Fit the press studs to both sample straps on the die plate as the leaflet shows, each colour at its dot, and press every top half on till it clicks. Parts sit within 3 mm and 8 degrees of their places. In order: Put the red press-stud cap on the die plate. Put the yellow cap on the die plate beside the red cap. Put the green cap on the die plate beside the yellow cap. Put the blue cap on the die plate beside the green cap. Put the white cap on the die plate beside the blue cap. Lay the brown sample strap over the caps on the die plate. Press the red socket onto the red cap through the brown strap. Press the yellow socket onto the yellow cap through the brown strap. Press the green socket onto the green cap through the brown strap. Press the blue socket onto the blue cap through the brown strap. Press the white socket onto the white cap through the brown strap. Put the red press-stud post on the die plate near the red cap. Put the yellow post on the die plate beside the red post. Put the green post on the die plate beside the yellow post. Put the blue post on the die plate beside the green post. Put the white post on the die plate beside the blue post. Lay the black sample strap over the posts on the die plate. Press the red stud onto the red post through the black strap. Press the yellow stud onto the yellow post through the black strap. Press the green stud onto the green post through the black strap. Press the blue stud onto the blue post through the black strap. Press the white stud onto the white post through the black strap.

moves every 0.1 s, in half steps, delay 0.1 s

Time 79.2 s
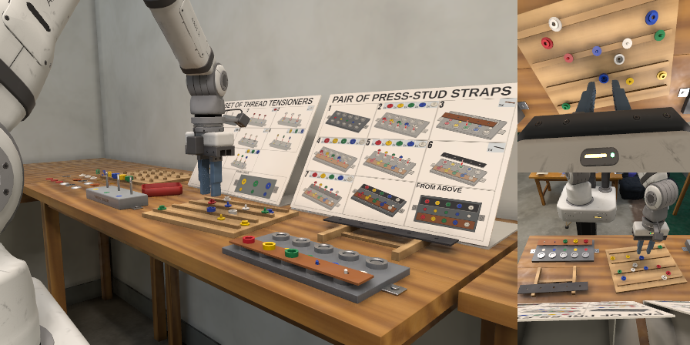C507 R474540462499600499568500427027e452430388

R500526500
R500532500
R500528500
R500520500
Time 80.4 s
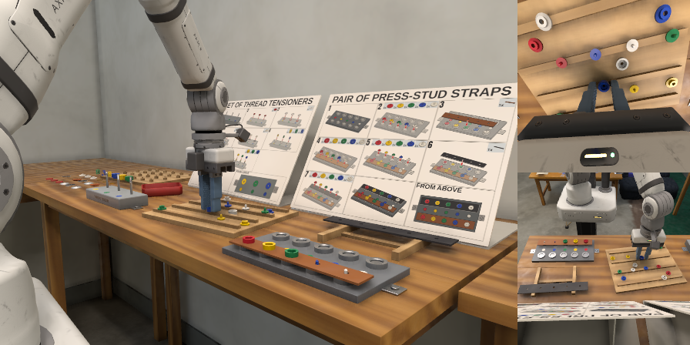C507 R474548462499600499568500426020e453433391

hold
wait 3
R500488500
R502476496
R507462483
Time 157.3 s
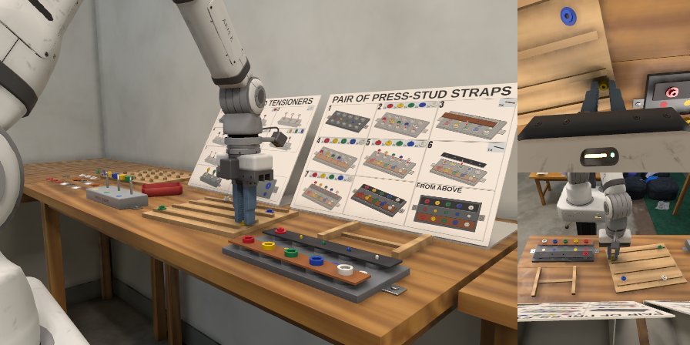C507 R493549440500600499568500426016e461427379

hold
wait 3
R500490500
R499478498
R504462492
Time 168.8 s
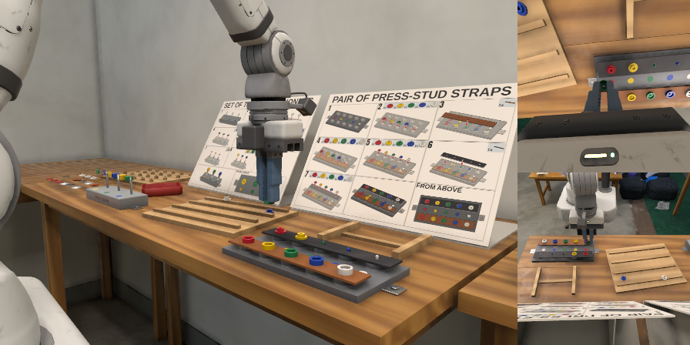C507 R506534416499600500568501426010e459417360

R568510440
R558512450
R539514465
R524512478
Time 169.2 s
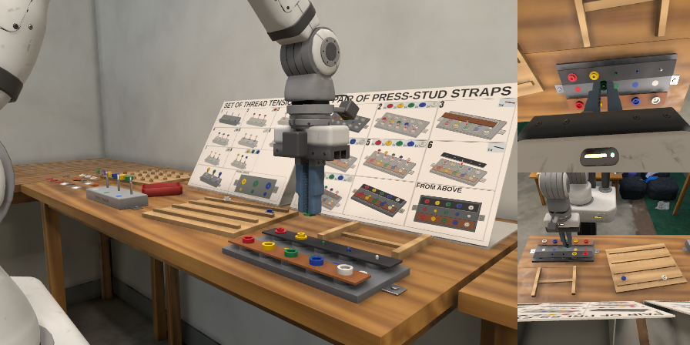C507 R520537403499600500568500426010e466418356

R510508490
hold
R499500498
hold
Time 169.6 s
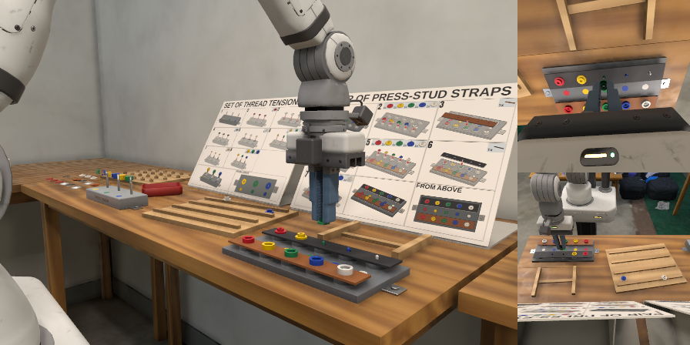C507 R523539400500600500568500426010e468419356

hold
hold
R501512502
R501526502
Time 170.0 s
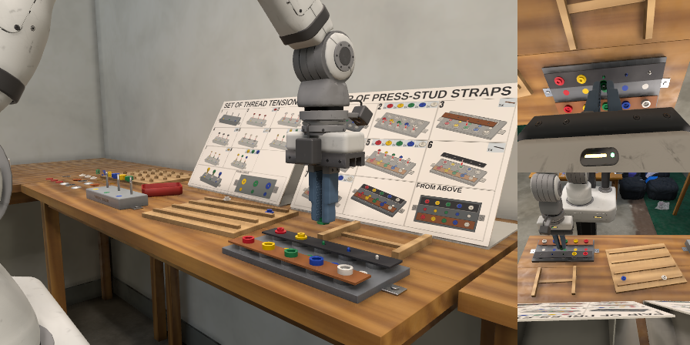C507 R523539400500600500568500426010e468419356

R500532500
R500526500
R500518500
R500516500
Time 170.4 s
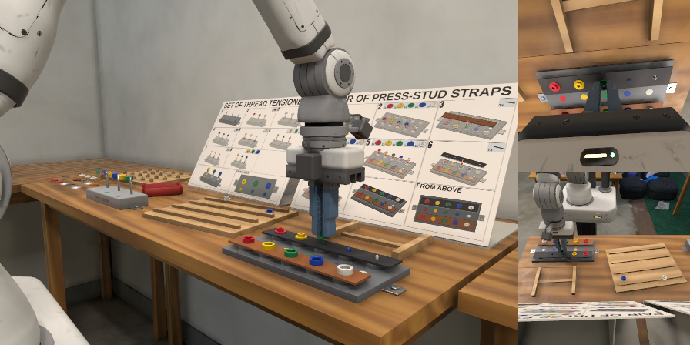C507 R523545400500600500568500426010e471421358

R500514500
R500516500
R500520500
R500528500
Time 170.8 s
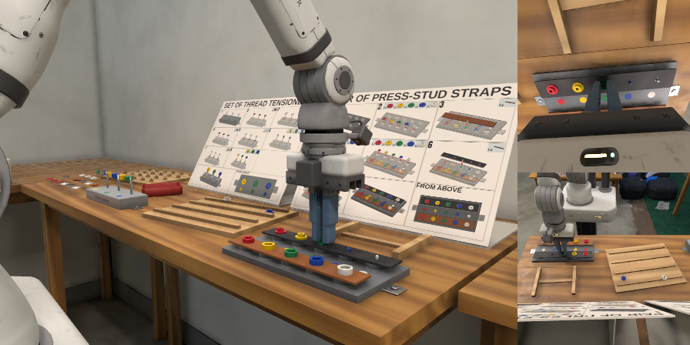C507 R524546400500600500568500426010e472422359

R500532500
R499532498
R499532498
R499530498
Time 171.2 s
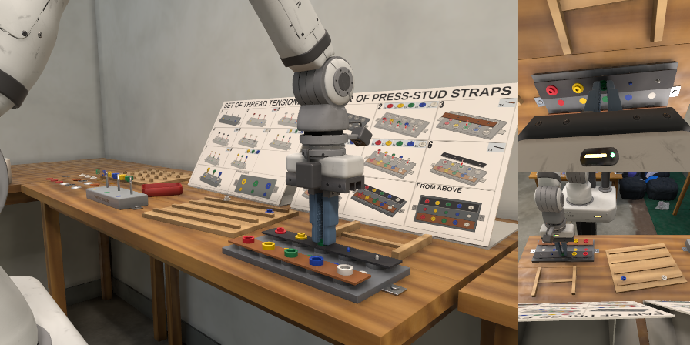C507 R524547400501600500567500426010e472422359

R499520498
R499508498
R499500498
R499494498
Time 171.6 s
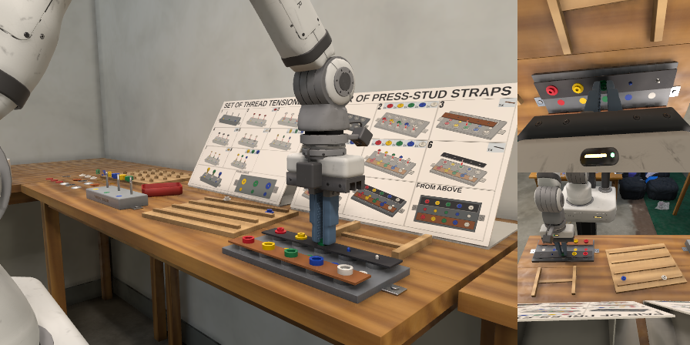C507 R524547400500600500568500426010e472422359

hold
R500494500
hold
hold
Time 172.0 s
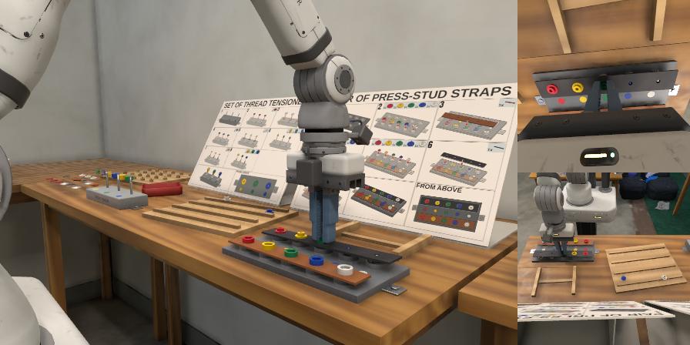C507 R524546400500600500568500426010e472422359

hold
R500502500
R500506500500500500510
hold
hold
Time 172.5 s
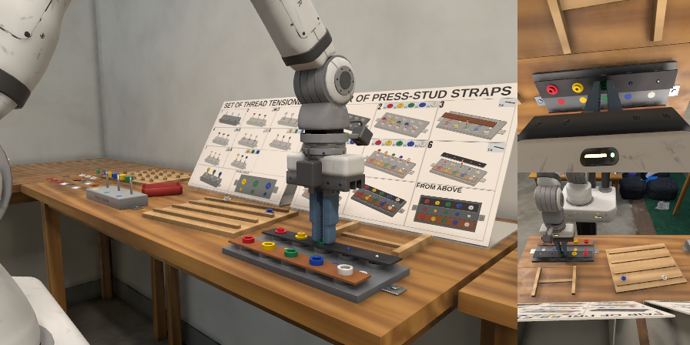C507 R524547400500600500568500426010e472422359

hold
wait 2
R500498500
R499490498
R498478501500500500497
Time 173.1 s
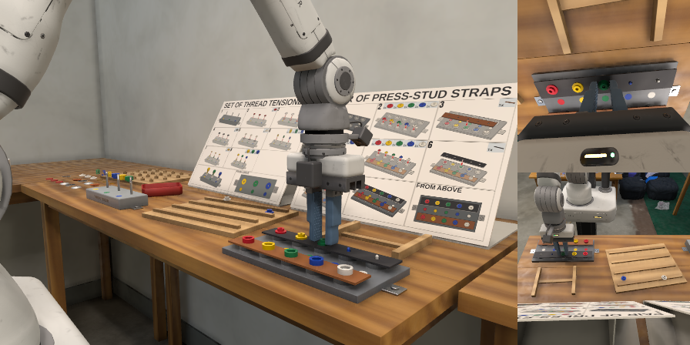C507 R524547400500600500568500426020e472422359

R495464513
R492454530
R483456556
R476464578
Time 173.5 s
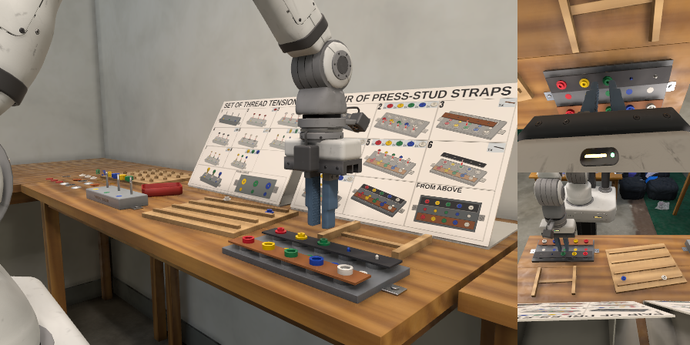C507 R523540403500600500567500426017e468420358

R472478593
R473488597
R473496597
R473502597
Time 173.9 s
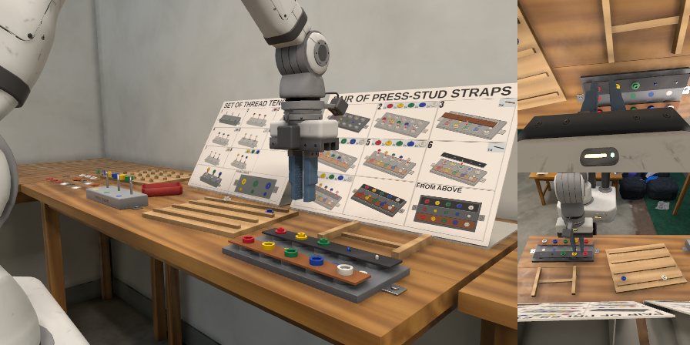C507 R517534421500600499568500426017e466422365

R470508597
R470510597
R472512596
R473516594
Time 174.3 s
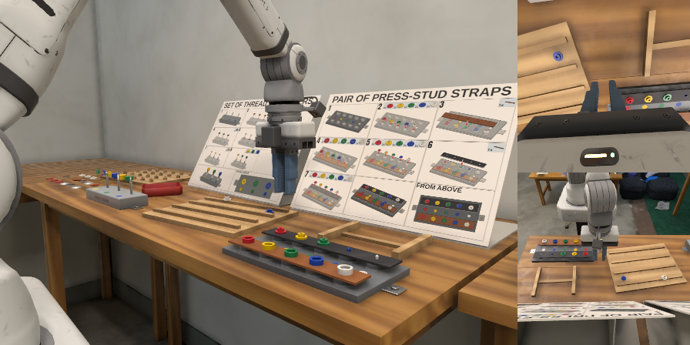C507 R511536442500600499567499426017e466427377

R477518582
R481520567
R488518545
R491516529
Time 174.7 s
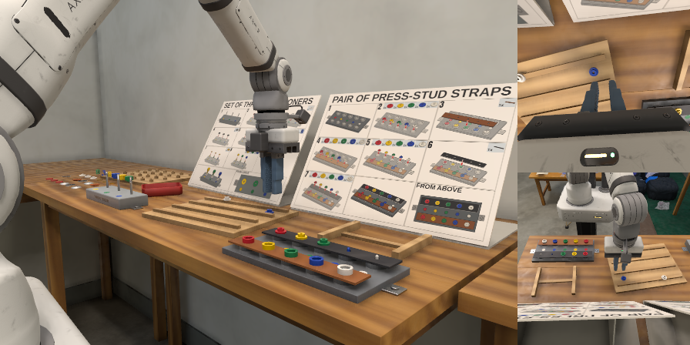C507 R506539459500600499567499426017e467435388

R496510512
hold
hold
hold
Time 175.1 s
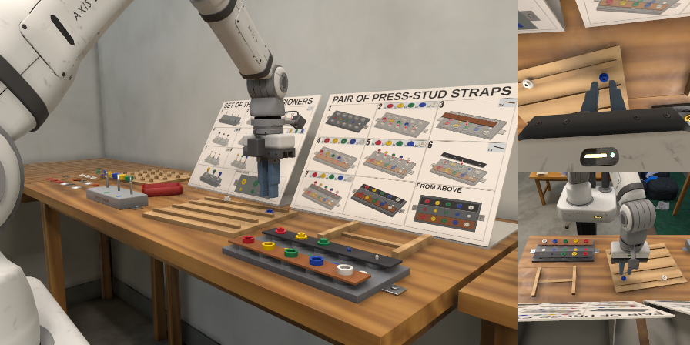C507 R505542463500600499568500426017e467438391

hold
R500512500
R500524500
R500530500
R500526500
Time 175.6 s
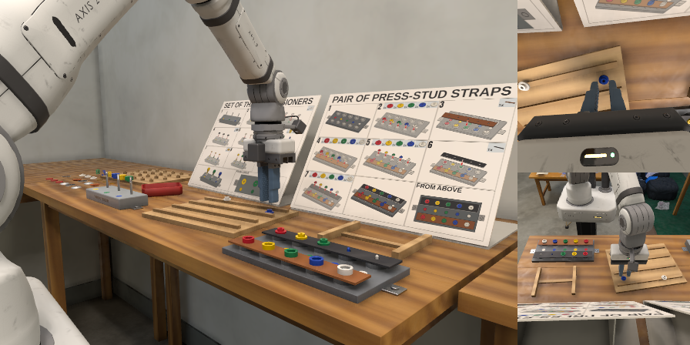C507 R505545463500600499568500426017e467439392

R500522500
R500516500
R500508500
R500504500
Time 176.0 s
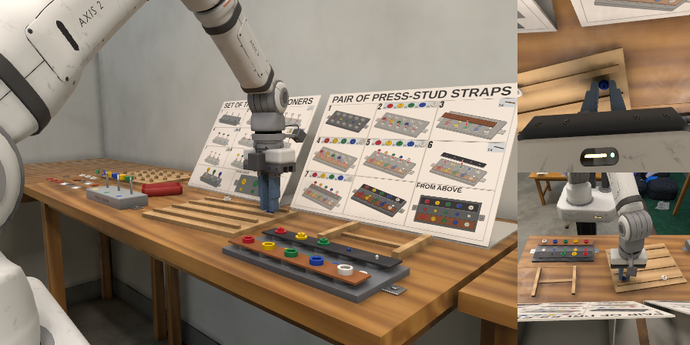C507 R505549463500600499568500426017e468440393

hold
R500500500500500500483
hold
hold
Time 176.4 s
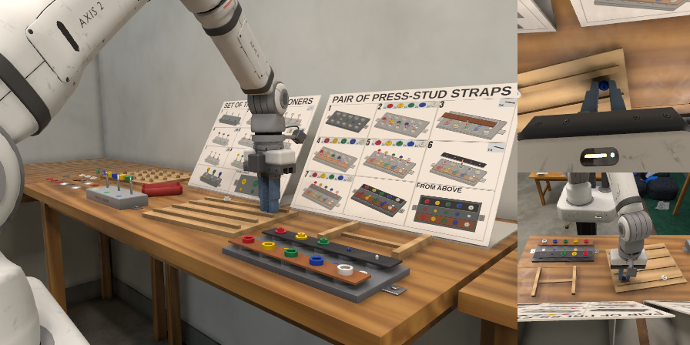C507 R505550463500600499568500426017e468441393

hold
hold
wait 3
R499488498
R501474494
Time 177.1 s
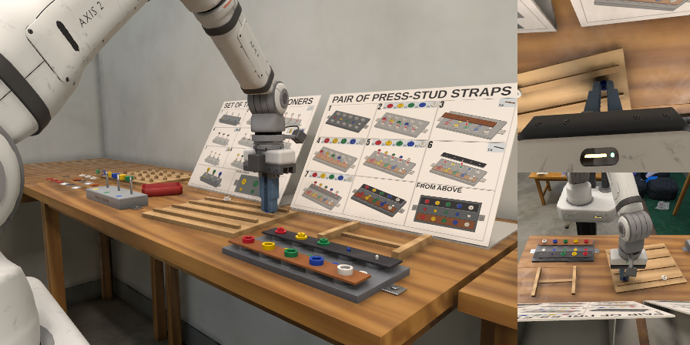C507 R505549463500600499568500426010e468441393

R506458481
R514452464
R523452435
R531458412
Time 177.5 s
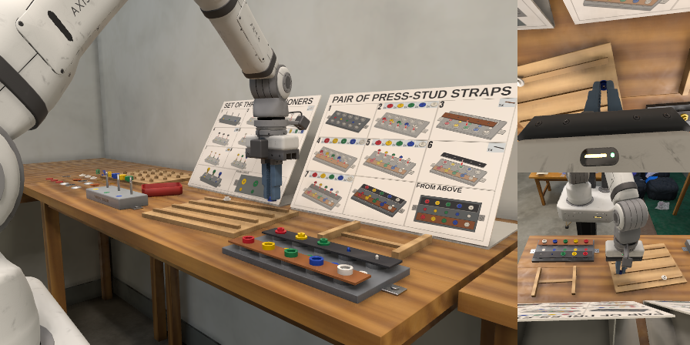C507 R507541457500600500568500426010e467436389

R537470396
R539480392
R539488392
R539492392
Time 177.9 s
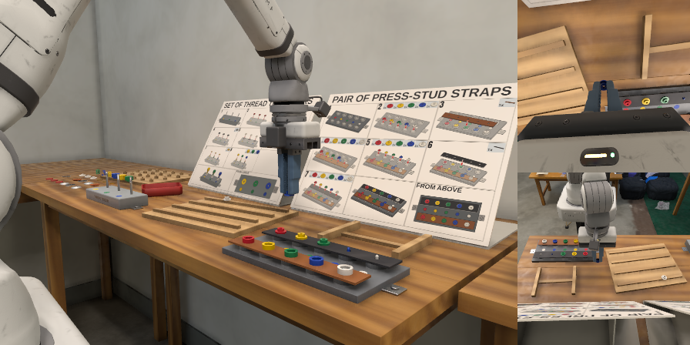C507 R515535436500600500568500426010e467427375

R539498392
R539502392
R539504392
R539506395
